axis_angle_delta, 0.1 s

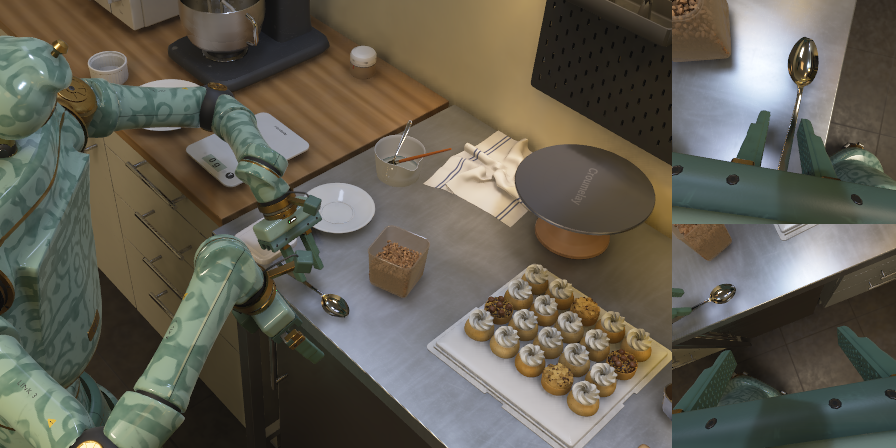R 526 -124 164, 40 29 -87, 58 -81 0, 110. L 520 125 39, 41 -26 -87, -68 -73 -10, 31. Camera 639 -1011 1195, -5 74 -68, 100 8 2

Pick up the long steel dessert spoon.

right position: 0.0 0.0 0.0; gripper: 11.0
left position: -1.1 -0.3 -0.4; rotation: 0.81 -0.50 0.30 1.6
